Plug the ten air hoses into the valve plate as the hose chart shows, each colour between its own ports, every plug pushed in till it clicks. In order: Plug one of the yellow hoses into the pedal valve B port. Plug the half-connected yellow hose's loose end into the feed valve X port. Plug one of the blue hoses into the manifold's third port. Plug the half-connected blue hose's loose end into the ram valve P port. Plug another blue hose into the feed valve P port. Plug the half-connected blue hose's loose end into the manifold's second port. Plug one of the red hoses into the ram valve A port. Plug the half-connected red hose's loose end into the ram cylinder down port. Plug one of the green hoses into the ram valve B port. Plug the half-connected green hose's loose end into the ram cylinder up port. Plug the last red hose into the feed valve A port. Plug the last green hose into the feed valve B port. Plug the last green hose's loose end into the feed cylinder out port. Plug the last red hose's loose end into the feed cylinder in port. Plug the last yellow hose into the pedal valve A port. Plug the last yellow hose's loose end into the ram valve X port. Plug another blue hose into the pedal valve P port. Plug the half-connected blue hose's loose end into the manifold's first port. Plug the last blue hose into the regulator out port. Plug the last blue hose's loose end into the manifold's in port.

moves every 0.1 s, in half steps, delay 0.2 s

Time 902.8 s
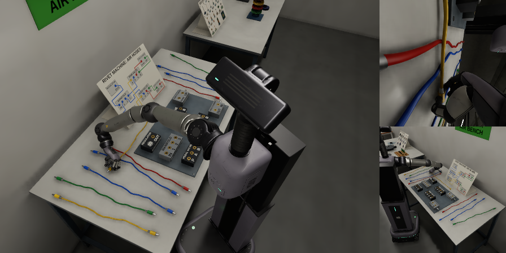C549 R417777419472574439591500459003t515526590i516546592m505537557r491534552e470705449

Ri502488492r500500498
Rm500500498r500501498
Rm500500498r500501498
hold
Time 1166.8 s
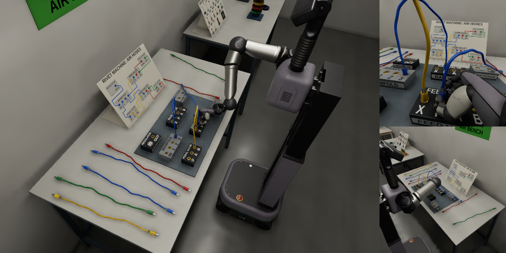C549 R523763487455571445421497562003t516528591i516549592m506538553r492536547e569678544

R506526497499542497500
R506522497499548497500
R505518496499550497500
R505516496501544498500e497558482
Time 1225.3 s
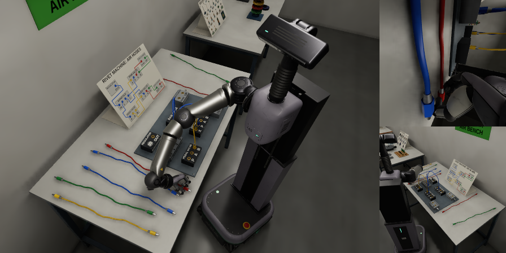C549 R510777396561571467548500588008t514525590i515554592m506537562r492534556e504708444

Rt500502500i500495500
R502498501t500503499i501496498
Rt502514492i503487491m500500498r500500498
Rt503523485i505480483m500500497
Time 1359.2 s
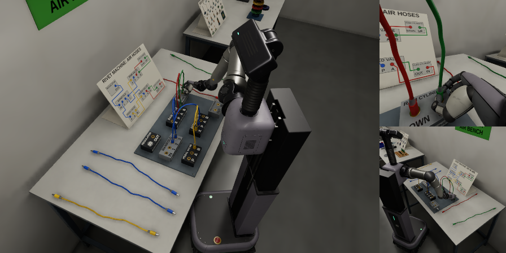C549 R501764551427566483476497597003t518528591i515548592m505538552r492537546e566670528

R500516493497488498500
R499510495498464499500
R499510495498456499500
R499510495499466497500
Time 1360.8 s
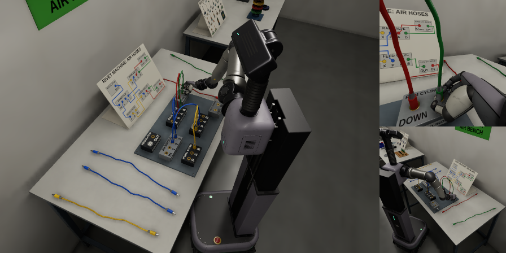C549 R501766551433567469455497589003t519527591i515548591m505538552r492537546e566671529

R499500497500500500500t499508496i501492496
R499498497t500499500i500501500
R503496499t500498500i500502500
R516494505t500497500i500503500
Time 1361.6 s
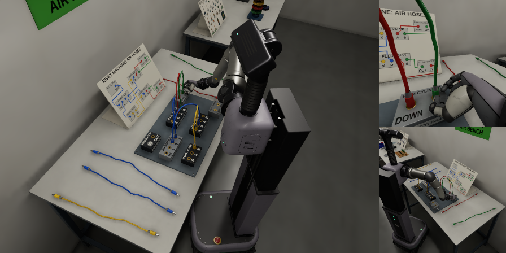C549 R505764554433567468455497589011t519522591i515554591m505538553r492536547e568670528

R546494559m500500505r500499504
R529496538m500500505r500499504
Rt499500500m500499504r500499504
R504498505
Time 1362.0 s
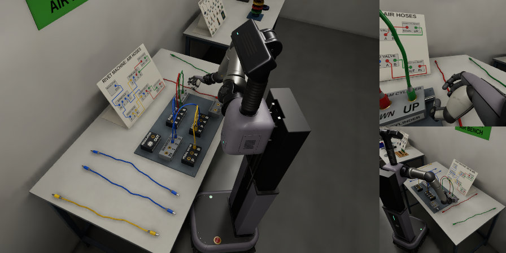C549 R513764564433567468455497589016t515520591i514559591m505537561r492535554e567670528

Rr500499501
hold
R499500497
R499488497501502498500e498486496
R499464497500502496500
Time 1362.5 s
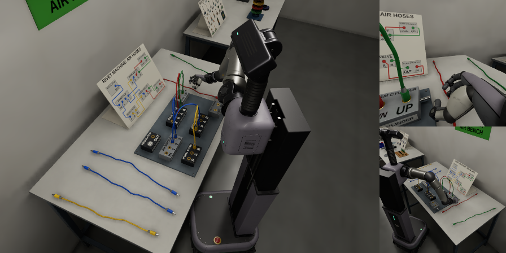C549 R514763565433567468455497589015t514520591i514559591m505536562r492534555e567670528

R498438499496502484500
R497418498489502468500
R492412498481500454500
R482420499473500443500
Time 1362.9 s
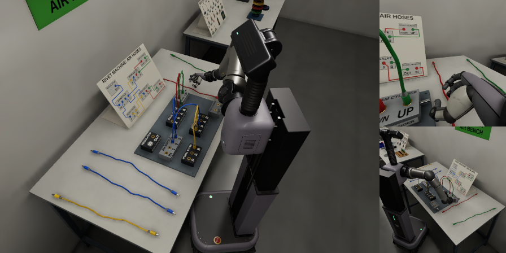C549 R514758565436570468456501590015t514520591i514559591m505536562r492534555e569662525

R476438498467502437500e367414455
R477456496466510432500e342438454
R494474490472520428500e337462447
R520486486482526427500e335482438
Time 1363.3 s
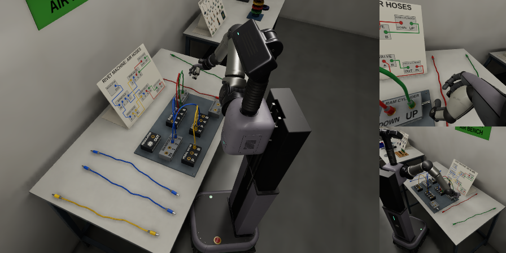C549 R512745564463581455463532587015t514520591i514559591m505536562r492534555e551646517

R543494481491530428500
R561496478499530430500
R571498477505526431500e395516446
R577498475508522435500e455500467
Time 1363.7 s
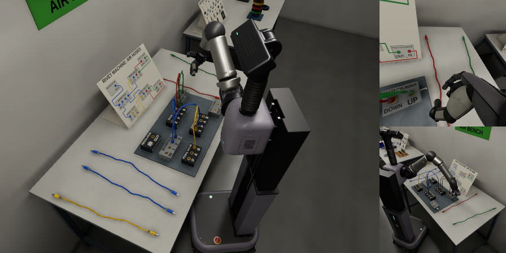C549 R518743562491587452494548588015t514520591i514559591m505536562r492534555e525644507

R580498477508518438500e500486488
R586500479512516440500e517486498
R590502481515514439500e503498502
R590508481516512437500e476518498
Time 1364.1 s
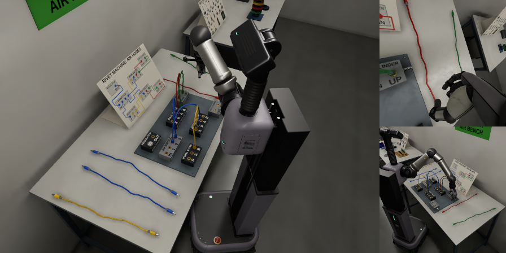C549 R530743558515588455518543589015t514520591i514559591m505536562r492534555e520643503

R591516479514512436500e450542499
R586526479514510436500e434564501
R578540481514508441500e437580509
R557562485511504453500e452586523
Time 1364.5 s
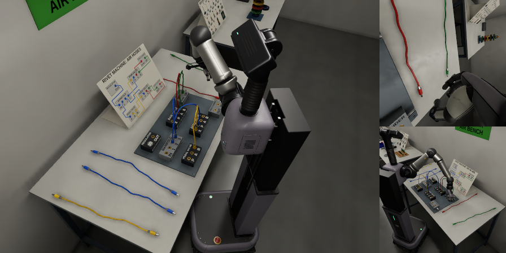C549 R546745555542581459537525589015t514520591i514559591m505536562r492534555e514648502

R536578491508502470500e474582533
R517578494e492568537
R506566497e506548534
R502540497e508526523
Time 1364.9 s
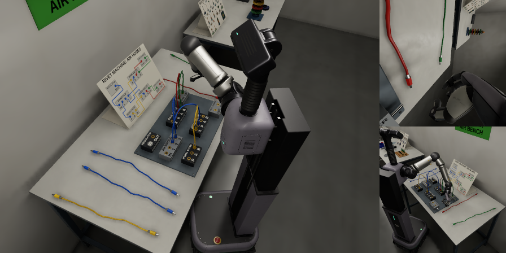C549 R556755553561570462544510589015t514520591i514559591m505536562r492534555e508661507

R499518497502498501500e505512512
hold
hold
R501498498500500500500
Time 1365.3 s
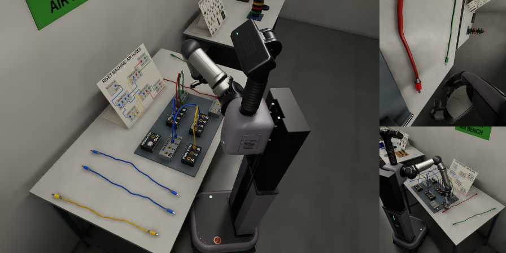C549 R556762553562570463544508590015t514520591i514559591m505536562r492534555e509664509

hold
R501512498
R502532497501500503500e512518519
R501550494e520530530
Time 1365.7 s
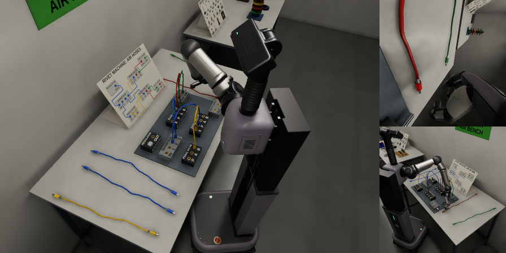C549 R556762553562570463544508590015t514520591i514559591m505536562r492534555e509665509

R503556495501500505500e525530533
R502552497e525532533
R502546497e526530531
R499538497e524522526
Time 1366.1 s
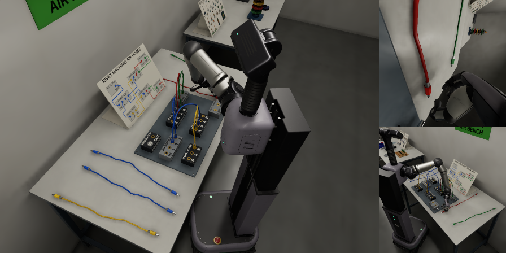C549 R557772553560571464544509590015t514520591i514559591m505536562r492534555e512669514

R499530497e524520523
R499518497e517510515
hold
R501502498
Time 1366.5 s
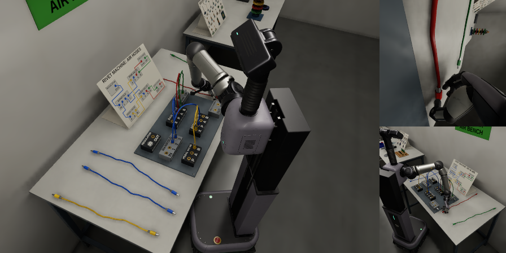C549 R557777553560571464544509590015t514520591i514559591m505536562r492534555e516673518

hold
hold
Rt500505500i500496501
hold
R499498497i500495500e509498505
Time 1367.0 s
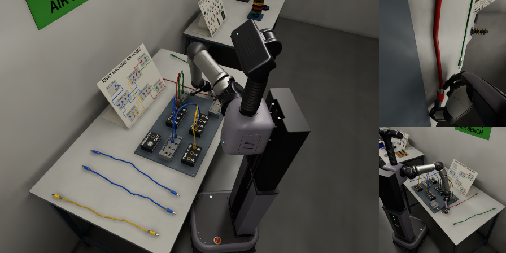C549 R557777553560571464544509590012t514522591i514557592m505536562r492534555e517673518

Ri501495500e509498505
Rt500501500i501495500
Rt500502500i500495500
Rt500503500i500495500
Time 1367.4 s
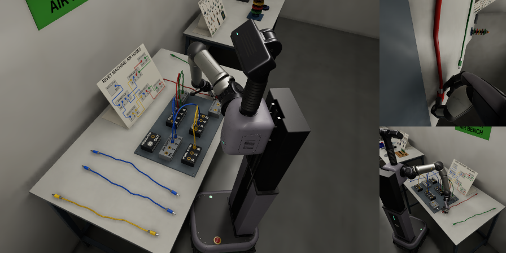C549 R557777553560571464543509590007t514525591i515552592m505536562r492534555e518673519

Rt500503500i500495500
Rt501506497i502493496
Rt502516490i504484488m500500498r500500498
Rt504525482i506478480m500500497
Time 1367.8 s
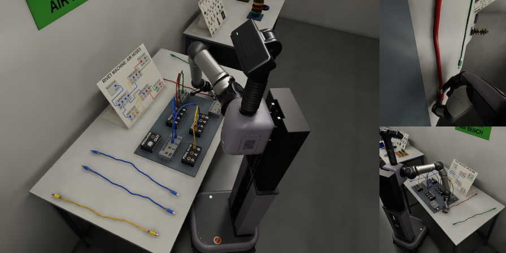C549 R557777553560571464543509590004t514526591i515549592m505536562r492534555e518673519

Rt503523484i504479483r500500497
Rt502521487i504481487m500500497
Rt501517490i503484490r500500498
Rt501514492i503486492m500500497r500500498
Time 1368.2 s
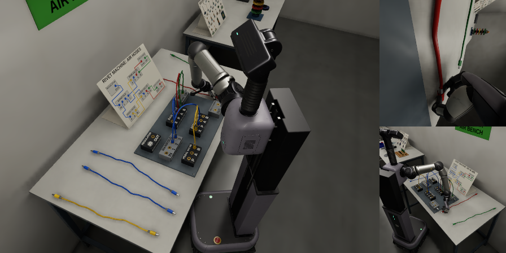C549 R557777553560571464543509590002t515527591i516549591m505536559r492534552e518673519

Rt501515491i503485491r500500498
Rt501513492i503487492m500500497r500500498
Rr500500498
Rm500500498r500501498
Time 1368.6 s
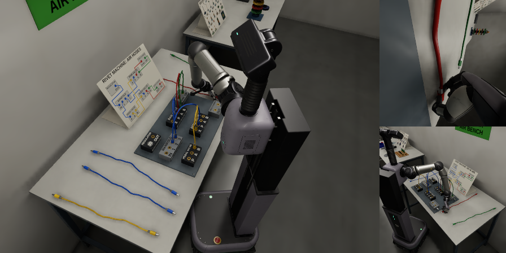C549 R557777553560571464543509590003t515527591i515548592m505536556r492534550e518673519

Rm500501498
hold
hold
Rm500501500r500501499
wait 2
Rt501509495i502491495
Rt500502499i500498499
Rt500499500i500501500
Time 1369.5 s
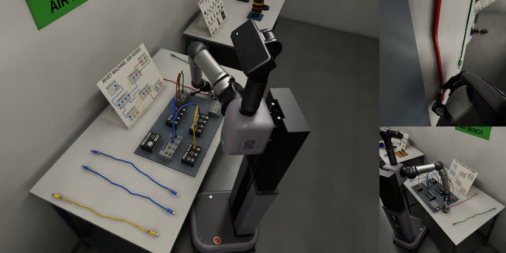C549 R557777553560571464543509590004t515527591i515548592m505538553r492536547e518673519

Rt500497500i499503500
Rt500496500i499504500
Rt500496500
Rt500499500i500503500m500499501r500499501
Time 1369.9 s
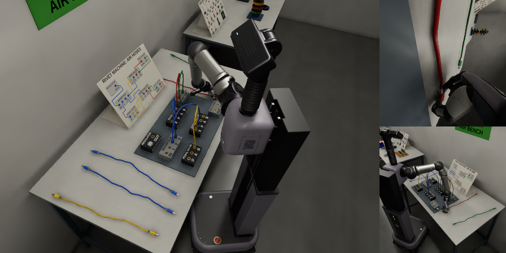C549 R557777553560571464543509590008t515524591i515551592m505538553r492536547e518673519

Rt500501500m500499504r500499504
Rm500498506r500499504
R498500499m500499506r500499505e509498505
R498502499m500500504r500499504e512498507
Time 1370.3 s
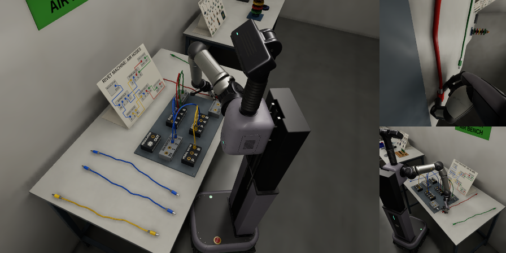C549 R557777553560571464543509590009t515523591i515554592m505537555r492534550e518673519

hold
Rr500500501
hold
Ri500501500
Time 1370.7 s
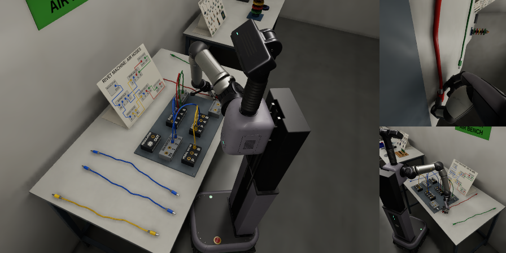C549 R557777553560571464544509590009t515524591i515554591m505536560r492533554e519672520

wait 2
Rt500505500i500496501m500500502r500500501
hold
Ri501496501r500500501
Rt500500499i500498499
Rt501510494i502488493m500500499r500500499
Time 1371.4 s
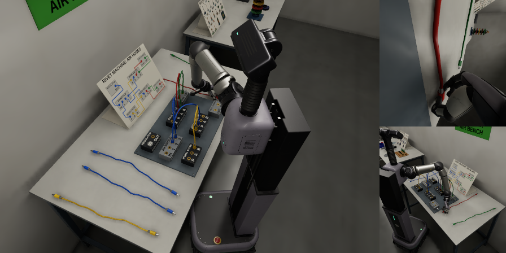C549 R557777553560571464544509590004t515527591i515552592m505536562r492533555e519672520

Rt503520487i505480486m500500497r500500498
Rt504524483i506478483r500500497
Rt503523484i505479485m500500497
Rt503524482i505478483m500500497r500500498
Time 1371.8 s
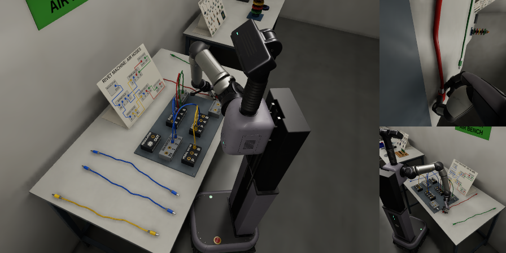C549 R557777553560571464544509590002t515528590i515550590m505536560r492534554e519673520

Rr500500498
R501500498m500500497r500500498
Rr500500498
hold
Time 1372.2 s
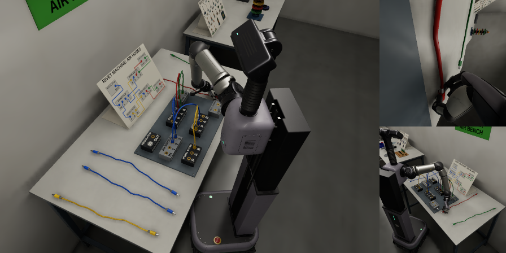C549 R557777553560571464543509590002t516529590i516550591m505536556r492534550e519672520

R501484498m500500498r500501498
R501464498e511468497
R500442500490500506500i505478483m500501498e529442498
R503432499475500515500t500520485i504481487r500501499
R503436502459500523500m500501499
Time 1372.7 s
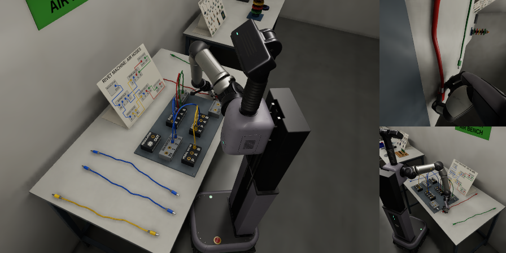C549 R556773553560571463543510590002t518529591i516550591m505537553r492535548e520668519

R505448503446500529500t500522482i505480485
R507460504441500530500t500524481i505479483r500501499
R505466503437498533500
R505470503437498533500t500527479i506475482
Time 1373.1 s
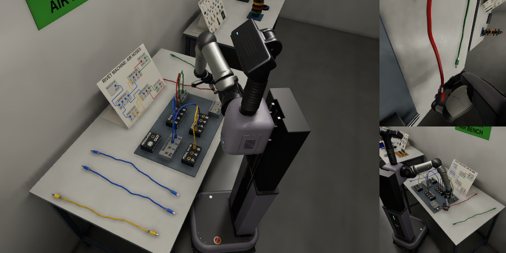C549 R557764553551568447541535584002t518529591i515550591m505538553r492535547e534658521

R505470503434498533500i506475481
R505470503434498533500i506475481
R504468505435498532500t500524481i505476482
R508466507435498532500t500523482i505477483
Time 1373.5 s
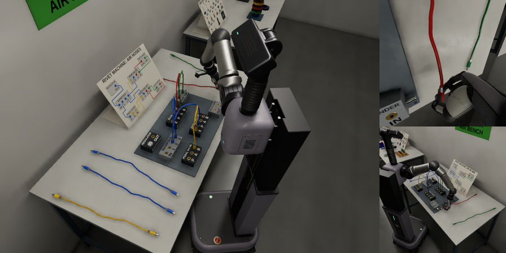C549 R557759553539553425531569565002t517529591i515550592m505538553r492536547e547660526

R510460510438498531500t501525479i506475480
R520446521448496525500t501523482i505477482
R534430536467492518500t500520486i504480486
R551416551483486509500t500515489i503483489m500501499
